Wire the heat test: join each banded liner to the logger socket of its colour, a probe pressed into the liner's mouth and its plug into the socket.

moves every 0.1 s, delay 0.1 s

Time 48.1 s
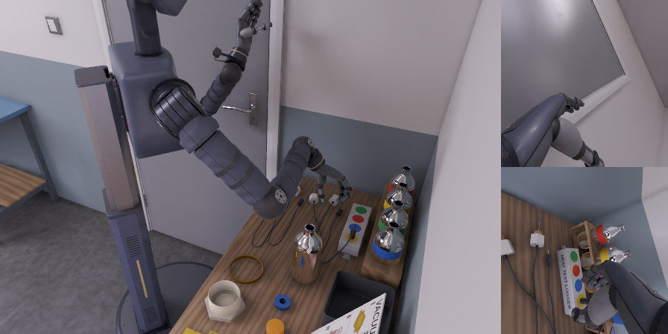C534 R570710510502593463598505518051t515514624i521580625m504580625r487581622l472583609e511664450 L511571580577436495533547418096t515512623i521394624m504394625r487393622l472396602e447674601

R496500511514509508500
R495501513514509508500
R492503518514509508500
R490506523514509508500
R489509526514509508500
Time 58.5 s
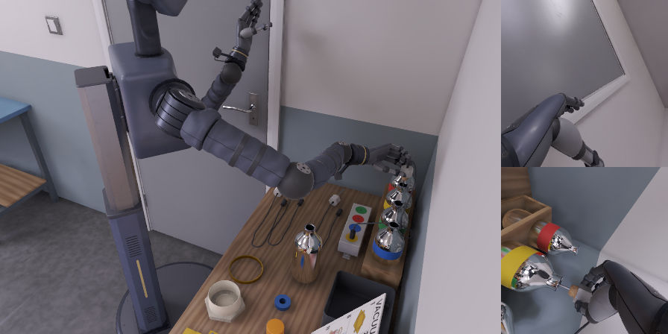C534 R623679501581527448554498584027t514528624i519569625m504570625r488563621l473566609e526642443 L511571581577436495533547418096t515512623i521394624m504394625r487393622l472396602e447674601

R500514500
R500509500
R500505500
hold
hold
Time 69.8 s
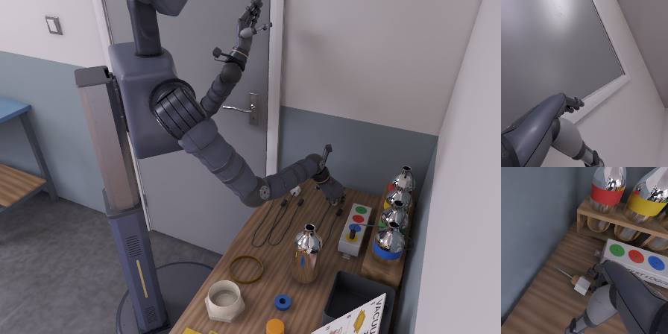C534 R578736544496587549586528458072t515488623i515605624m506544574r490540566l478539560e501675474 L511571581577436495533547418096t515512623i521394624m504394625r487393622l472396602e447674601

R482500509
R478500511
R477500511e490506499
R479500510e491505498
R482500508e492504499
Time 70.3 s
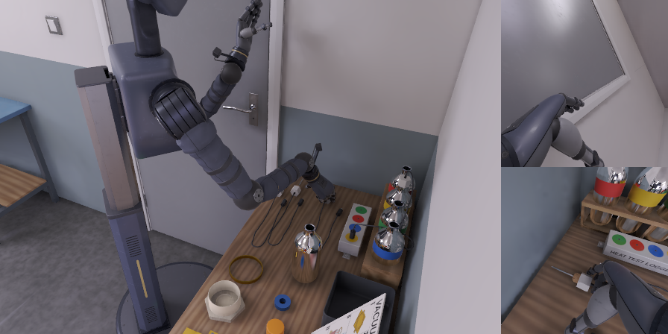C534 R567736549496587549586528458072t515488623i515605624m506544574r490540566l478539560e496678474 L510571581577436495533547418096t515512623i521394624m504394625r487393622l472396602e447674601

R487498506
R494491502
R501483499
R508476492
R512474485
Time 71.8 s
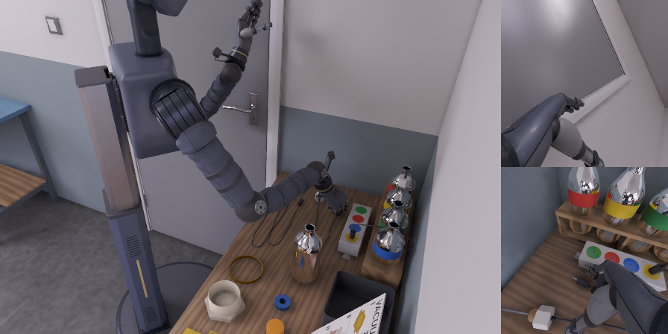C534 R577735528496587549586528458072t515488623i515605624m506544574r490540566l478539560e498676460 L511571581577436495533547418096t515512623i521394624m504394625r487393622l472396602e447674601

R494508503
R490502505
R486500507
R483500507
R485500507
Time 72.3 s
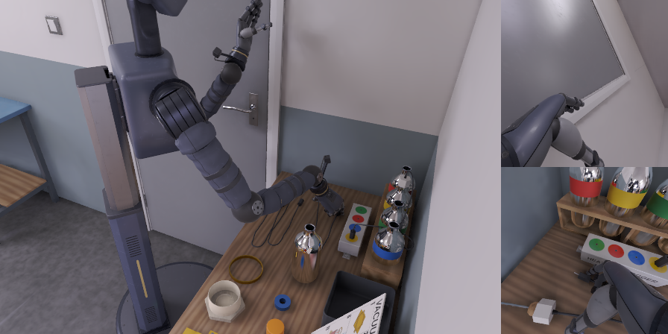C534 R572738531496587549586528458072t515488623i515606624m506544574r490540566l478539560e495679461 L511571581577436495533547418096t515512623i521394624m504394625r487393622l472396602e447674601

R489498506
R494493503
R500487500
R503481498e506496494
R504478498e507495493
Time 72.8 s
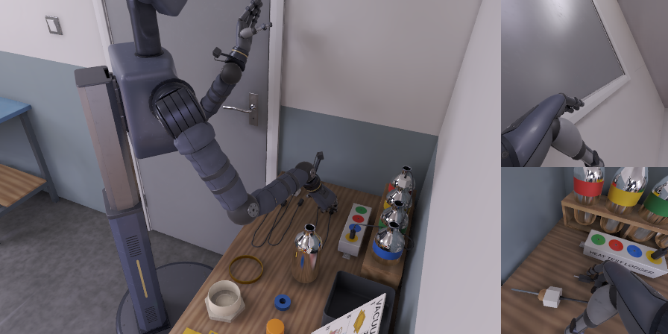C534 R569732532496587549586528458072t515488623i515605624m506544574r490540566l478539560e494679460 L511571581577436495533547418096t515512623i521394624m504394625r487393622l472396602e447674601

R504479498
R503483499
R501491500
hold
hold
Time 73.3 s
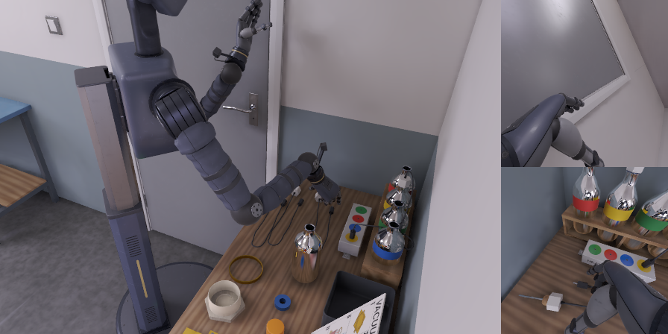C534 R570725532496587549586528458072t515488623i515605624m506544574r490540566l478539560e496678458 L511571581577436495533547418096t515512623i521394624m504394625r487393622l472396602e447674601

R500500500
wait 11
R500495498500499498500t500506501i500494501
R500490496499498497500t500515501i500484500
R500490495498498497500t500515499i500483496
R500493496498498496500t500512495i500485490
R500497497499498496500t500511488i501487484
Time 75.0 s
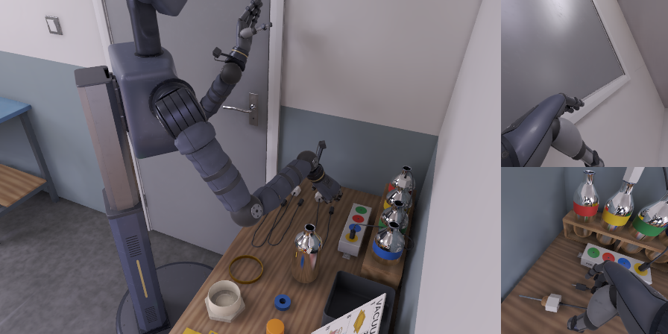C534 R571722530498588547588523460048t515503623i515587622m506544574r490540566l478539560e496677456 L510571580577436495533547418096t515512623i521394624m504394625r487393622l472396602e447674601

R500499497499498496500t500511485i501489488
R500500496499498496500t501511487i501491493
R500502496498498496500t501512493i501492498
R500504497498498496500t501507497i501495498m501500499r500500499l501500499
R500504498499498496500t500502499i500498500m501500500l501500500
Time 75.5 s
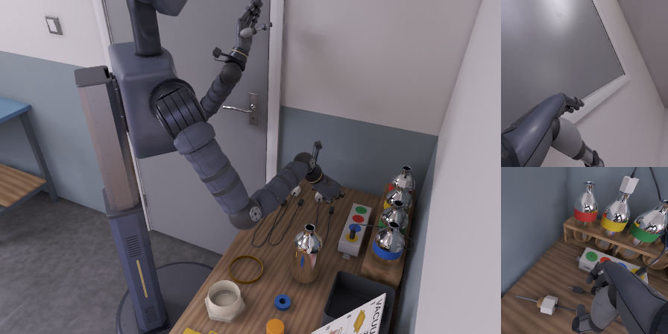C534 R571722528503589545591515462021t517521607i517570607m506544574r490540566l478539560e494678453 L511571580577436495533547418096t515512623i521394624m504394625r487393622l472396602e447674601

R500506498499498496500t500501500i500499501
R500507498499497496500
R500508497498497496500t500502500i500498500
R500509497498498496500t501511496i502489495m500500498r500500498l500500498
R499510497499498496500t500501500i500501500m499500500r500500501l499500500
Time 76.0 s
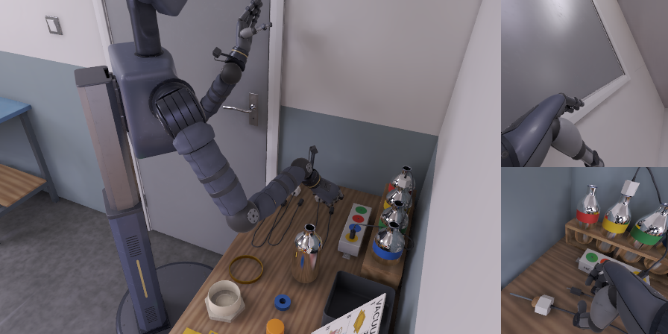C534 R571726527508590542594507467014t517526605i518566606m507544574r490540565l479539559e492678451 L511571580577436495533547418096t515512623i521394624m504394625r487393622l472396602e447674601

R499511498499498496500t500499501i499503501r500500501l500500501
R500511498498498496500m500500501l500500501
R500510498499498497500
R500506499499499498500
hold
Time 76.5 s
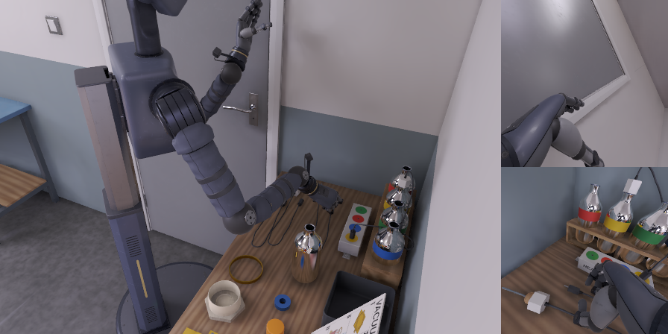C534 R571731525512591541595501470016t517525606i517568607m506544574r490540566l478539560e490679451 L511571581577436495533547418096t515512623i521394624m504394625r487393622l472396602e447674601

R499500500500500500500
hold
hold
hold
hold
R506505503500501500500e506498506
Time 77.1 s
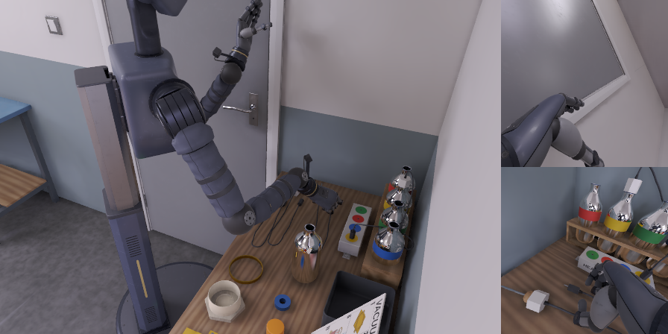C534 R571732525512591540595500470016t517525606i517569607m506544574r490540566l478539560e490679451 L511571580577436495533547418096t515512623i521394624m504394625r487393622l472396602e447674601

R512511507
R515516510500501500500
R514519509500501500500
R510519506
R504519503
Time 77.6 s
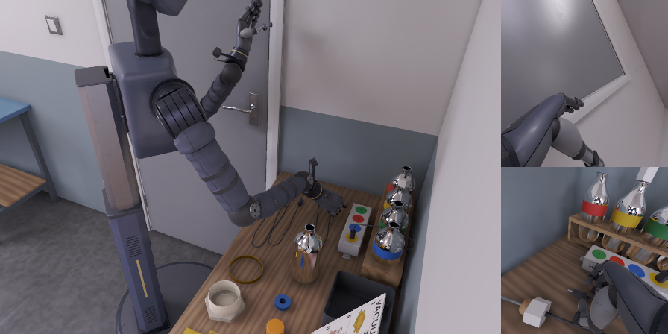C534 R578740529513591540595501468016t517525606i517569607m506544574r490540566l478539560e494679460 L511571581577436495533547418096t515512623i521394624m504394625r487393622l472396602e447674601

R501515501
R500511500
R500506500
hold
hold
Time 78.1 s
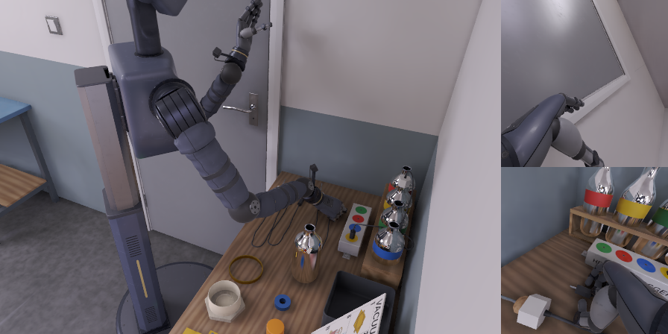C534 R578745530513591540595500468016t517525606i517569607m506544574r490540566l478539560e494679462 L511571581577436495533547418096t515512623i521394624m504394625r487393622l472396602e447674601

hold
R500501500t501505500i501495500
R500503500
Ri501495500
Rt500502500i500495500
Ri500495500
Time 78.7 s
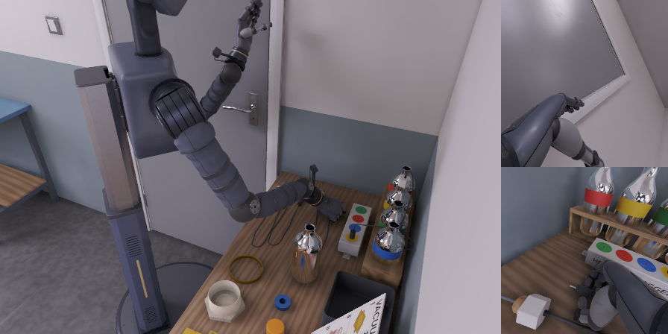C534 R578746530513591540595500468009t518530606i518563608m506544574r490540566l478539560e494679463 L510571581577436495533547418096t515512623i521394624m504394625r487393622l472396602e447674601

Rt500502500i500498500
Rt499499499
R500500500t500503498i501496498m500500499r500500498l501500498
R500498500t500507497i501492496m500500497r500500497
R500494500t501509497i502491496r500500497l501500497
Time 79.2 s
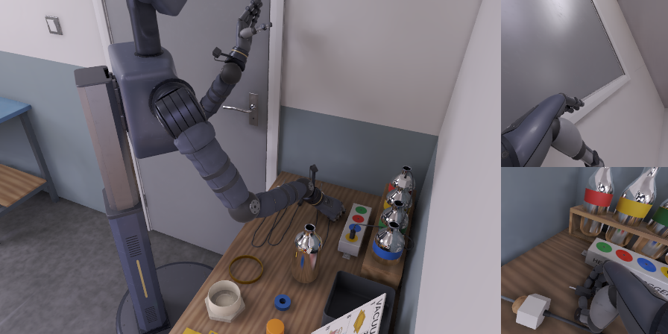C534 R578746530513591540595500468007t518531606i518560607m507544573r490540565l479539559e494679463 L511571581577436495533547418096t515512623i521394624m504394625r487393622l472396602e447674601

R500489500t500505498i501494498m500500497r500500497
R500486499t500503499i500497500m500500497r500500497l501500497
R500485500m500500497r500500497
R500487500m500500497r500500497l500500498
R500489500i501496498m500500497r500501498l500501498e503498494
